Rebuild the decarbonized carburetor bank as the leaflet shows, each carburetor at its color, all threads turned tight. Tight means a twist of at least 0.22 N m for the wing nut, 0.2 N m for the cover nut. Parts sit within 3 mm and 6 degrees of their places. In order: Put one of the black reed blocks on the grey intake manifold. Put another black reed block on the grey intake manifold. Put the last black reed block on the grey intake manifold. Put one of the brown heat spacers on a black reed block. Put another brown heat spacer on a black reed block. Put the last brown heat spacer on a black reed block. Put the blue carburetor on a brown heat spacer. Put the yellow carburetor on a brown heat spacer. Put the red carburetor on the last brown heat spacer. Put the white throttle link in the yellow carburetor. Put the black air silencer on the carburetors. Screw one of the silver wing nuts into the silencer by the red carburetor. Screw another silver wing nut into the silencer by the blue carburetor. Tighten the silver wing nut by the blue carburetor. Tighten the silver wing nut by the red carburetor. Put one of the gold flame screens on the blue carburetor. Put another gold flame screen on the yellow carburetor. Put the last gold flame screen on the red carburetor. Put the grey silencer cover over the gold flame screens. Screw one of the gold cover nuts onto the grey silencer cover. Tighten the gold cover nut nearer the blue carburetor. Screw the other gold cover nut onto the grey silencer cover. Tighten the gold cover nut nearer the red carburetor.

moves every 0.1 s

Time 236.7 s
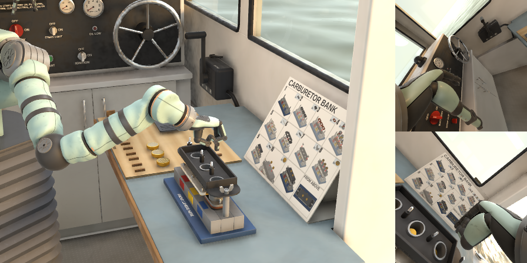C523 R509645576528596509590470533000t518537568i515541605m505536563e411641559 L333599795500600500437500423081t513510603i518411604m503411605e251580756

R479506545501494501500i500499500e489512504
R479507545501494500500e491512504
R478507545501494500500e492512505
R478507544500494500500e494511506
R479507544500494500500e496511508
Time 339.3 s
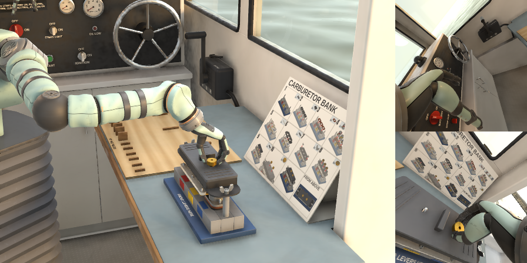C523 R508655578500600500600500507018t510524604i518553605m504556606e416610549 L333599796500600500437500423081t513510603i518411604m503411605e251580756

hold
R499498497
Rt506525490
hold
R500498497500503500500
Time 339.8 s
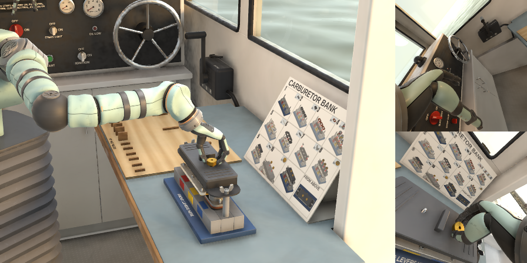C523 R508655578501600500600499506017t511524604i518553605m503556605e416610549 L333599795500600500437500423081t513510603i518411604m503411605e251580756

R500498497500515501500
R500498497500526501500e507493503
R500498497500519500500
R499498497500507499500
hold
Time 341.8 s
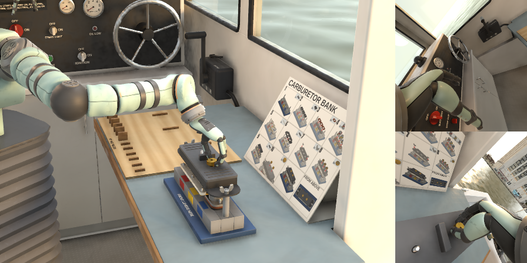C523 R509655579501600500577500436009t520531602i518550604m503557605e425606554 L333599796500600500437500423081t513510603i518411604m503411605e251580756

R497498495499508501500t502519492m501485494
Rt494509495i499491496m501490496
Rt494507497i500490496m501490497
hold
Rt493508497i500489496m500490497
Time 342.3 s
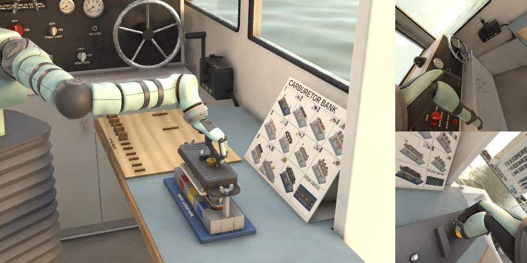C523 R510655578500600500575500434000t523542598i518547603m504553605e426604555 L334599795500600500437500423081t513510603i518411604m503411605e251579756

Rt496507497m500489496
Rt495499500i499495498m500494497
Rt492485505i500506501m499503499
Rt491475506i500514502m499509500
Rt490472506i500515501m499509500
Rt486468506i499511501
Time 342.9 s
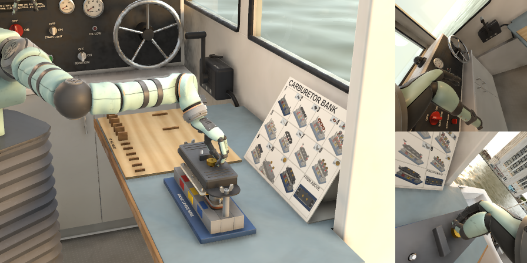C523 R510654578501600500575500433011t524536600i519559605m503560605e426604555 L333599795500600500437500423081t513510603i518411604m503411605e251580756

Rt484468504i499504500
Rt486480500
Rt498499500
Rt502507500
Rt505509500
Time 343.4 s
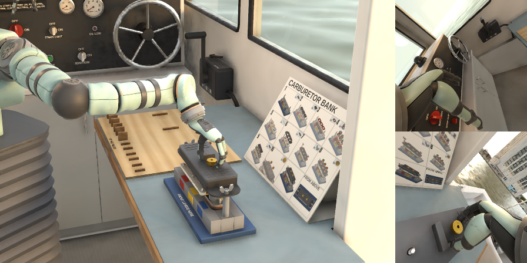C523 R508655577500600500575500433040t510510604i518563605m503563605e426604555 L333599795500600500436500423081t513510603i518411604m503411605e251580756

Rt503506500
hold
Ri500498500m500498500
R498498500t500504500i500496500m500495500
Ri500496500
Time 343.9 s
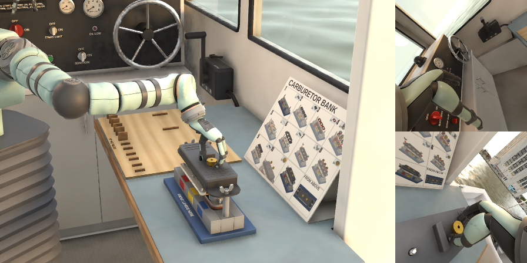C523 R508655578500600500575500433032t513517604i518561605m503561605e426604555 L333599795500600500437500423081t513510603i518411604m503411605e251580756

Rt500504500i500496500m500495500
Rt500504500i500496500m500495500
Ri500496500m500495500
Rt500504500i500496500m500495500
Rt500501500i500499500m501500500
Rt501510497i500494498m501497498
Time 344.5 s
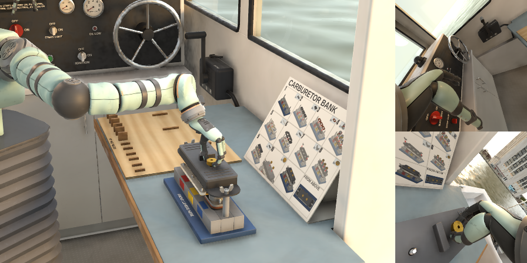C523 R508655578500600500575500433022t513521605i518556605m503555606e426604555 L333599795500600500437500423081t513510603i518411604m503411605e251580756

R499498500500503500500t502520494i500488496m501494497
R499498500500515500500t502525490i499484494m500491496
R499498500500525500500t502524491
R499498499500518500500t504525491i499484494m500490496
R498497499500507500500t503523491
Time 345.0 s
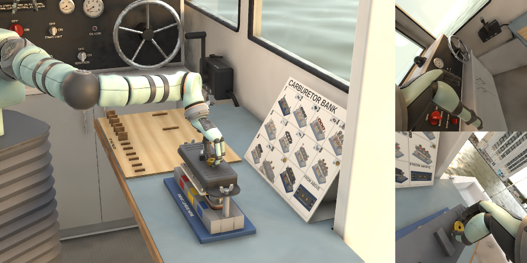C523 R509655578500600500556500417017t512524604i518553604m503555605e431600559 L333599795500600500437500423081t513510603i518411604m503411605e251580756

Rm501489496
hold
hold
hold
R498498499500514500500
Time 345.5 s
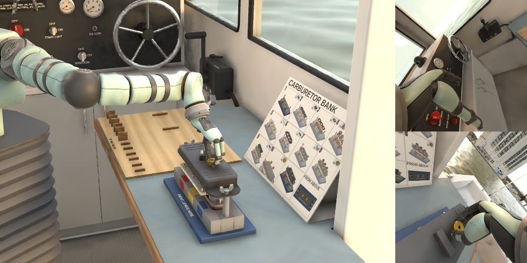C523 R509655578500600500554500416017t513524604i519553604m504555605e432600559 L333599795500600500437500423081t513510603i518411604m503411605e251580756

R498498499500526500500
R498498499500519500500
R497498499500507500500t506523491i498487495m499487495
R496498498500502500500
hold
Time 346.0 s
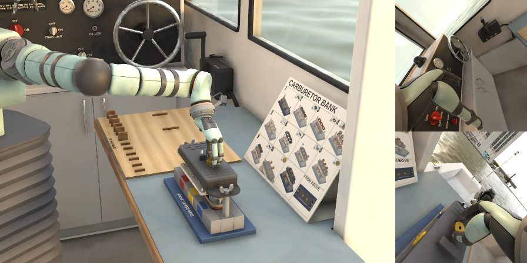C523 R509655578500600500532500405017t510524604i519552604m503556605e437594564 L333599795500600500437500423081t513510603i518411604m503411605e251580756

Rt508524491i498488496
hold
R496498499500503500500
R496499499500515500500
R497499499500525500500
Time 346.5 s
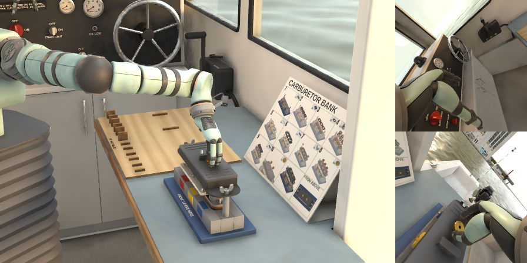C523 R509655578500600500522500403017t511524604i519553605m502555605e439592567 L333599795500600500437500423081t513510603i518411604m503411605e251580756

R497498498500519500500
R496497498t510524491i498486494m502488495
hold
hold
Rt512525490i497487495
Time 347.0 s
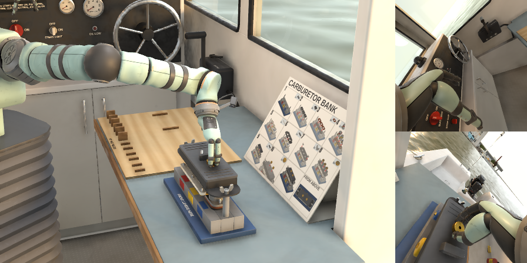C523 R509655578500600500507500400017t509524604i520552604m503555605e442588571 L333599795500600500437500423081t513510603i518411604m503411605e251580756

hold
Rt510519494i498490497m501491497
Rt503507499i500496499m500497499
Rt500499500i501500500m500501500
Rt500499500i500501500
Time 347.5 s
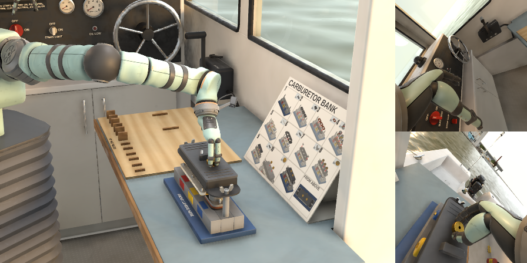C523 R509655577500600500506500400020t509522604i520553605m503556606e442588571 L333599795500600500437500423081t513510603i518411604m503411605e251580756

Rt500499500i499501500m500502500
Rt500499500i500501500m500503500
Rt500495500i500505500m500506500
Rt502494500i499508500
Rt503496500i498507500
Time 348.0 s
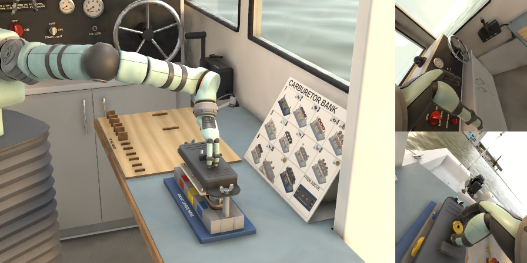C523 R508655577500600500506500400030t510517604i520559605m503561606e442588571 L333599795500600500436500423081t513510603i518411604m503411605e251580756

Ri498503500
Ri499501500
hold
hold
R499500501500481501500e487515482
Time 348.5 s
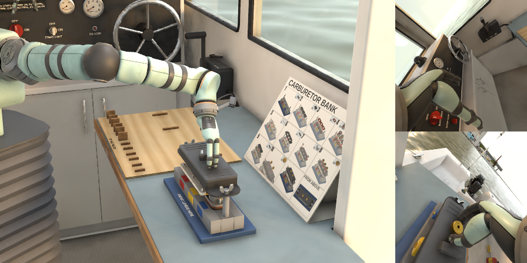C523 R508655578500600500510500401034t512516604i518562605m503562606e442588571 L333599795500600500437500423081t513510603i518411604m503411605e251580756

R499500501500461500500t501500500
R498498498501455499500
R498497498500455499500
R499497499499454499500
R499498500500457499500
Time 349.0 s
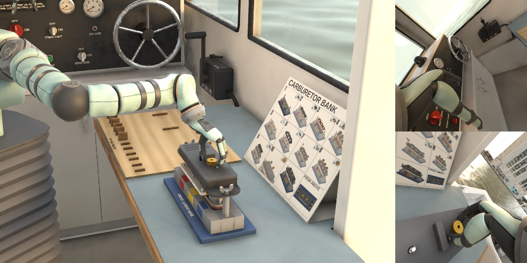C523 R508655578499600500581500442034t513516604i518563605m503562606e426606555 L333599795500600500437500423081t513510603i518411604m503411605e251580756

R499498500500474499500
R500498500500491499500
R500499500
hold
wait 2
R499498501t500504500i500495500m500494500
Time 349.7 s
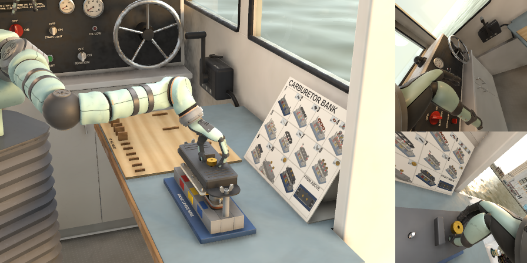C523 R508655577501600500589500455034t513516604i518563605m503562606e421610552 L333599795500600500437500423081t513510603i518411604m503411605e251580756

R499498502
Rt500504500i500495500m500494499
Rt500504500i500495500m500494499
R499499500i500495500m500499500
Rt500503500i500495500
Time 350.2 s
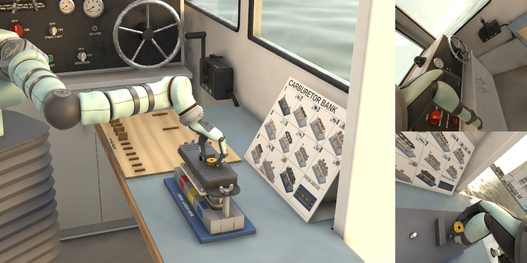C523 R508655578501600500589500455022t513521604i518555606m503556606e421610552 L333599795500600500437500423081t513510603i518411604m503411605e251580756

Rt499500500i500499500m501499500
Rt501512497i499492497m501494498
R499498500500503500500t502522492i499485494m501490496
R499498500500515500500t503526490i499482493m500489495
R499498500500525500500t503524491i499484494e515483508
R499497499500518500500t505526489i498483493m500488495
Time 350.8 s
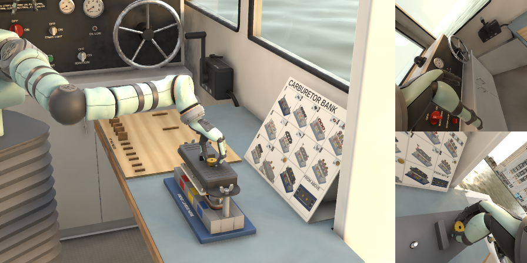C523 R508655578500600500578500438017t510524604i520553605m503556605e425606554 L333599795500600500437500423081t513510603i518411604m503411605e251580756

Rt507529487i497481492m501487495
R498497499500502500500t509532485i497480491
R498497498t510532485
Rt511532485m502486494
Rt511533484i502478490
